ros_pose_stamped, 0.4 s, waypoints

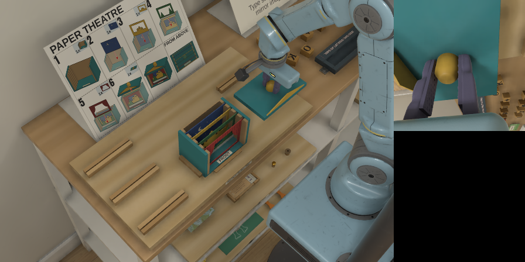R 397 -3 149, 0 0 -100, 100 0 0, 25. Camera -93 724 1156, 41 -39 -82, -69 -72 0
pose: {position: {x: 0.3971, y: -0.0029, z: 0.1494}, orientation: {x: 0.707, y: 0.707, z: 0.001, w: 0.002}}
gripper: {position: 0.0245}

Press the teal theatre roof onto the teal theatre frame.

pose: {position: {x: 0.3972, y: 0.0825, z: 0.1755}, orientation: {x: 0.706, y: 0.708, z: 0.000, w: 0.002}}
gripper: {position: 0.0000}
